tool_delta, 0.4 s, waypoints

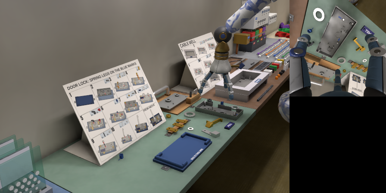R 325 490 1319, 0 100 0, -57 0 -82, 142, tips 0 -82 147, 71 41 147, -71 41 147. Base. Camera 1426, -1 36 93, 100 2 0

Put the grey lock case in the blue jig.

R497498592501499501500i500500500m500500500
